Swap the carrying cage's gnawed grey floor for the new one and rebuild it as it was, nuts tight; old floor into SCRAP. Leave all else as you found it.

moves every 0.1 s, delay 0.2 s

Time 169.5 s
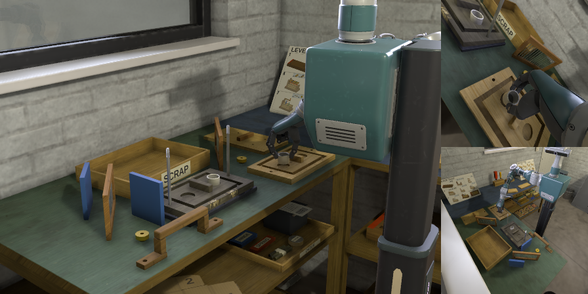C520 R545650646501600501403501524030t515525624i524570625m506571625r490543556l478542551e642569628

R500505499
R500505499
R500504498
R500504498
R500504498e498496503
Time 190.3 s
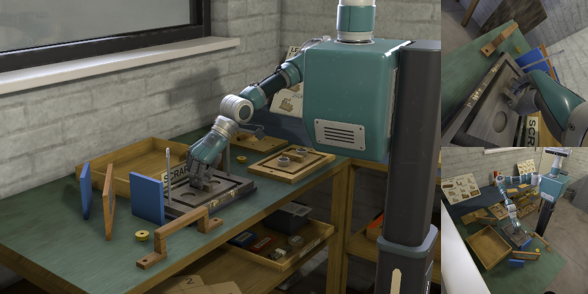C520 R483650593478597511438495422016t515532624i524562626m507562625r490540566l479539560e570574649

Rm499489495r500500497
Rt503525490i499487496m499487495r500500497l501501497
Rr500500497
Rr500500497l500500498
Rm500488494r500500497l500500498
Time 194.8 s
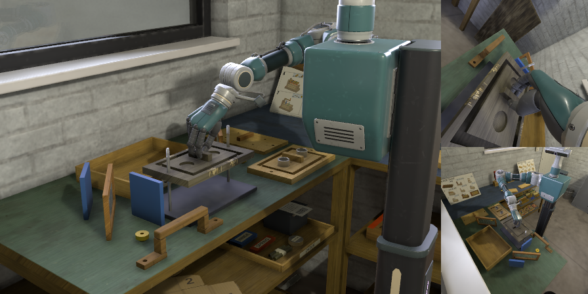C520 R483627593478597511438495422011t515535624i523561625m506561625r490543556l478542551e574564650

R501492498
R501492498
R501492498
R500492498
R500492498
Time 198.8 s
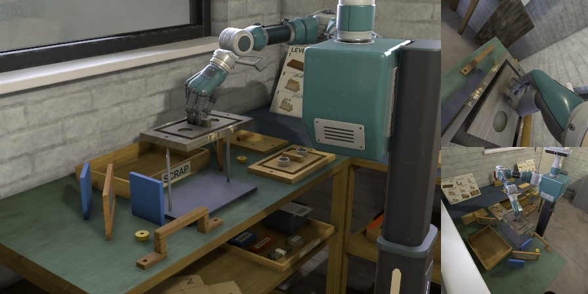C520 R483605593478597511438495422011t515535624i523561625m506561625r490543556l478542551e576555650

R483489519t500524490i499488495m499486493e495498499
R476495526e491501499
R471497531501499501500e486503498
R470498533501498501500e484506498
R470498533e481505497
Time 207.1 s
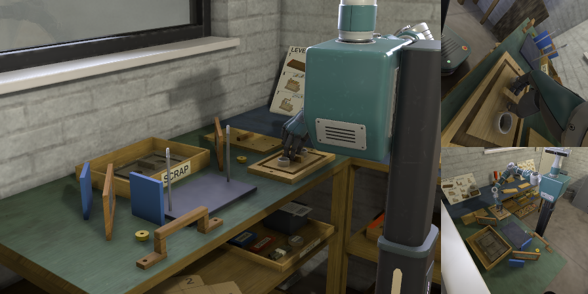C520 R554654657478597511438495422021t515529624i524564626m506565626r490540566l479539560e634564635

Rt500504500i500499499m500499499
R501501499t501506498i500496498m500496498
Rt502516495i499490497m499491496r500500498l500501498
Rt503525490i498485495m499486494r500500497l501500497
Rt503527489i497485495m499486494l501501497
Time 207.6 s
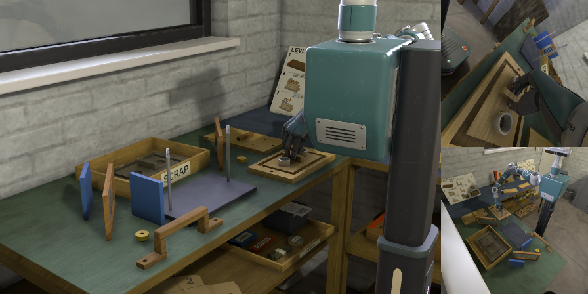C520 R554654657478597511438495422012t515533624i524560625m506561625r490540566l478539559e634564635

Rr500500497l501501498
Rt503528488r500500497l500500498
R500498499r500500497l500500498
R500493499r500500497l500500498
R500486498
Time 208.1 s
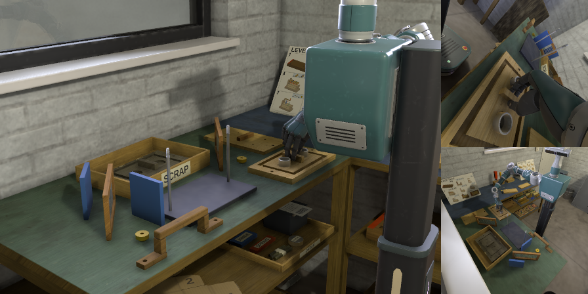C520 R554654657478597511438495422011t515534624i524559626m506560625r490540561l479540555e634564635

R499476498i497485494m499486493r500501497l500501498
R499468498e511498493
R499458498e514500490
R500452499r499501499l500501498
R500448499
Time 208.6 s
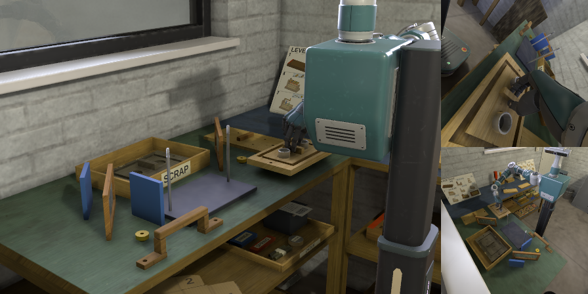C520 R554645657478597511438495422011t515534624i523560626m505559625r491541557l478541552e637563633

R499447498
R497446497r500502499
R493448495
R485453490
R474460484
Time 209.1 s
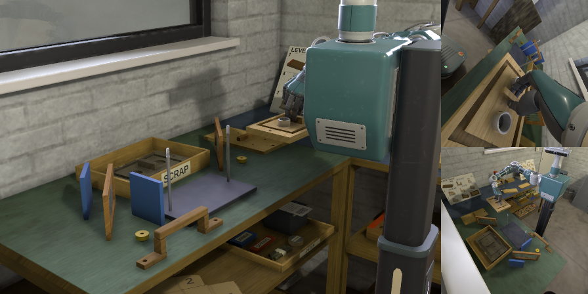C520 R553617656478597512438495422011t515534624i523560626m505559625r490543556l478542551e643562628

R464472479
R458483476
R456492474
R456495473t502527489m500487494
R456496473
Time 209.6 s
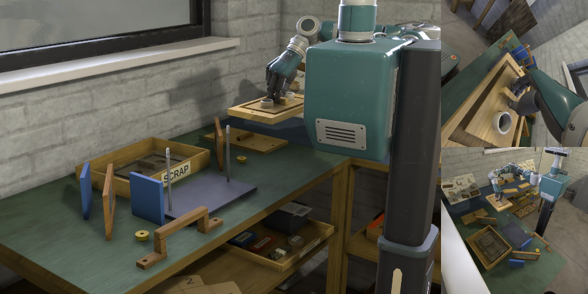C520 R535605647479597511438496422011t515534624i523560626m505559625r490543556l478542551e634563635

R456496473
R456496473
R456496473
R456496473
R456496473e457499514
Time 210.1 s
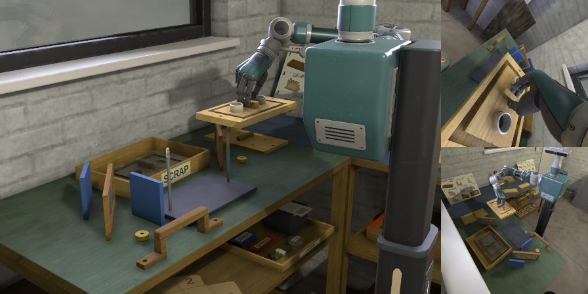C520 R512604634479597511438496422011t515534624i523560626m505559626r490543556l478542551e615566645

R456496473e456497511
R456495473e454499508
R456496473e453501506
R456496474t501527488e452499503
R457496474e452499500
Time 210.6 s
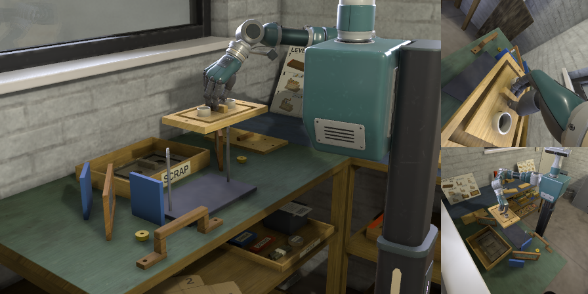C520 R489603621479597511438496422011t515534624i523560626m505559626r490543556l478542551e591566651

R459495474e455497498
R463496476e460497496
R469497480
R478499485
R486501490
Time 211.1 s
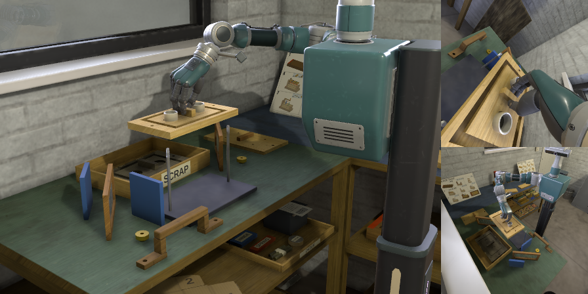C520 R469603610479597511438496422011t514534624i523560626m505559626r490543556l478542551e569564649

R493501494
R498499497
hold
hold
hold
R506498494
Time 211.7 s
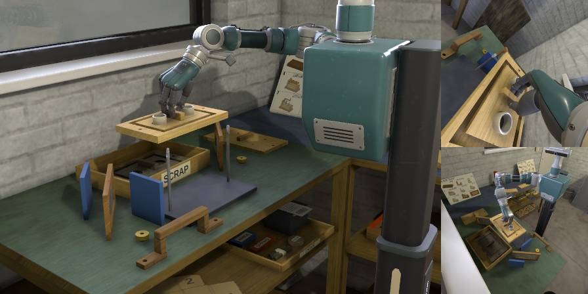C520 R465604608479597511438495422011t514534624i523560626m505559626r490543556l478542551e565565649

R512498489
R518498484500499501500
R521497481
R524498479500499501500e515498504
R525498478e516496503
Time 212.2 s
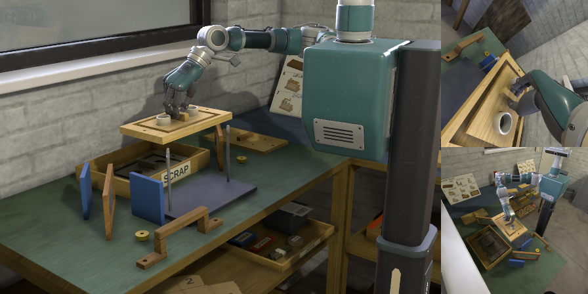C520 R470604603478597511438495421011t514534624i523560626m505559626r490543556l478542551e569565649

R523499479500499501500e513498502
R520500482e511501502
R515502486500499500500e508501501
R511502490e506500501
R506500493
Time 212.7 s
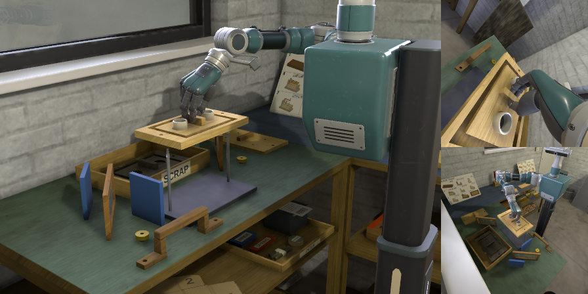C520 R481605594476597511439494421011t514534624i523560626m505559626r490543556l478542551e575564650

hold
hold
hold
R501499499501500500500
R501501498
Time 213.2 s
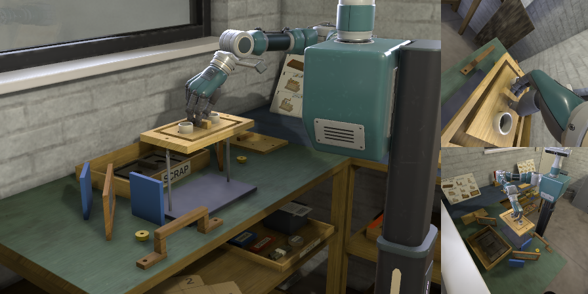C520 R483605592477597511440494420011t514534624i523560626m505560626r490543556l478542551e576564650

R501503498502501500500
R501504498
R501504498
R501504498
R501503498t500527488
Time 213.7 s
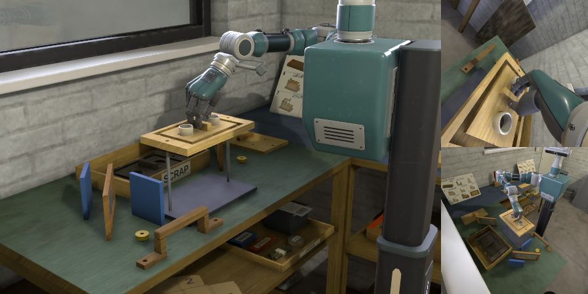C520 R483608592477596513439496421011t514534624i523560626m505559626r490543556l478542551e576565650

R500501498
hold
hold
hold
R501499498
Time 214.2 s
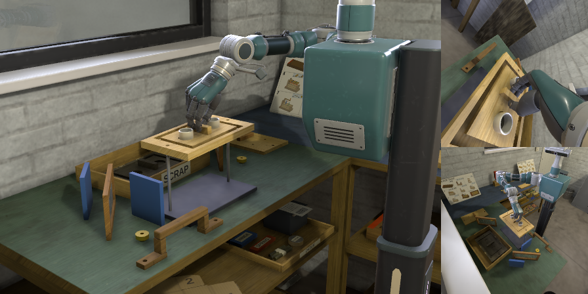C520 R483609592477596513439496421011t514534624i523560626m505560626r490543556l478542551e575566650

R501502498
R501504498
R501504498
R501503499
R501504499
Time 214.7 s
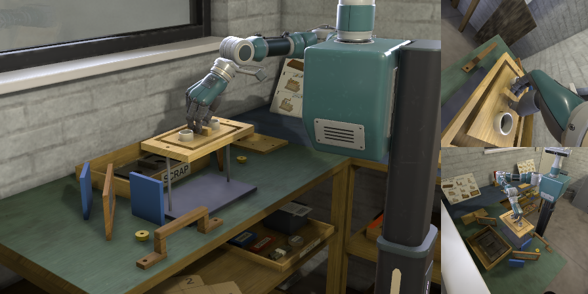C520 R483611592477596513439496421011t514534624i523560626m505560626r490543556l478542551e576567650

R500504498
R500504498
R500504498
R501504498
R501504498
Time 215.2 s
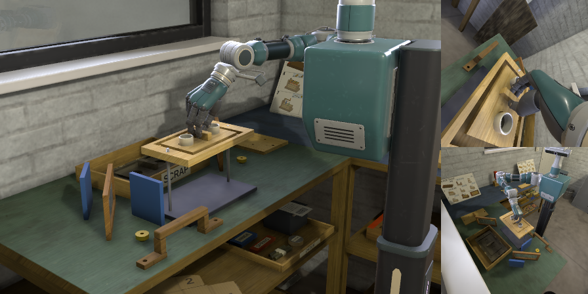C520 R483614592477596513439496421011t514534624i523560626m505560626r490543556l478542551e576568650

R501504499t502526489m500486492
R501505499
R501506499500499500500
R501508499
R501511499
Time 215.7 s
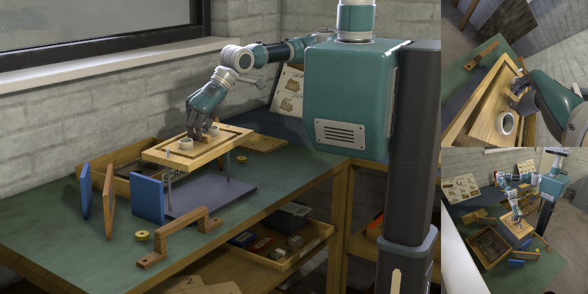C520 R483616592476596513439495421011t513534624i523560626m505560625r490543556l478542551e576569650

R500498499500500500500
hold
hold
hold
R501497498
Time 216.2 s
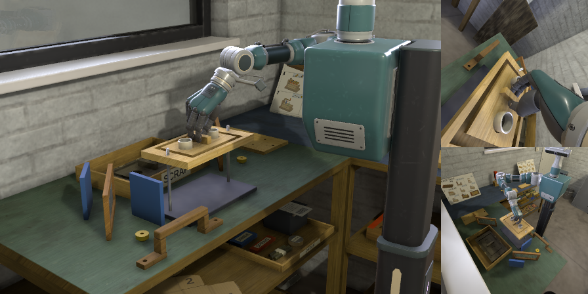C520 R483616592476596512440495421011t514534624i523560626m505560625r490543556l478542551e576569650

hold
hold
R501499498500500499500
R502502498
R501504498m500487494
R501504498
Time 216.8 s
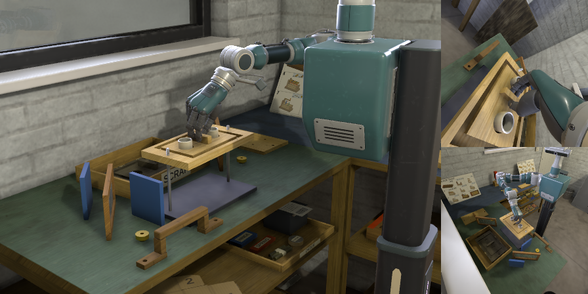C520 R483616592476596512439495421011t514534624i523560626m505560625r490543556l478542551e576569650

R500503498
R501504498
R501504498
R501504498
R501504498
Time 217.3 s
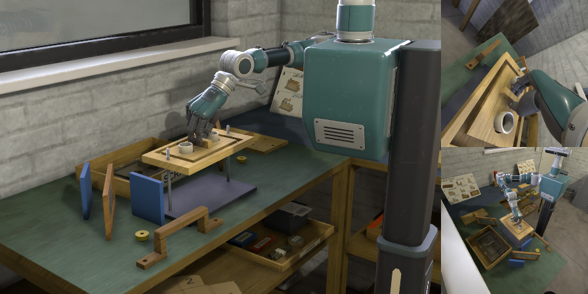C520 R483620592477596512439495421011t514534624i523560626m506560625r490543556l478542551e576571650

R501504498
R501504498
R500504498
R500504498
R501504499
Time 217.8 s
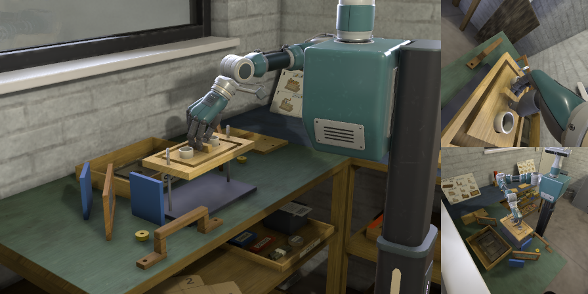C520 R483623592477596512439495421011t514534624i523560626m506560625r490543556l478542551e576572650

R501504498
R501503498
R500503498
R500504499
R501504498
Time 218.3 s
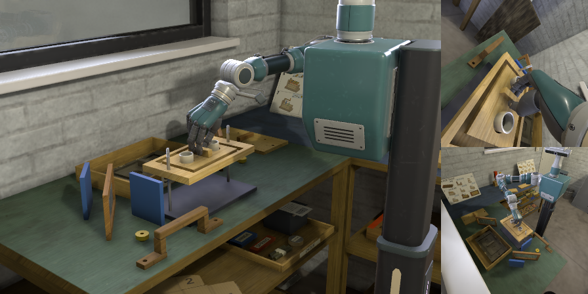C520 R483626592477596512439495421011t514534624i523560626m506560625r490543556l478542551e576573650

R501504498
R501504498t503527489
R501504498
R501503498
R501503498
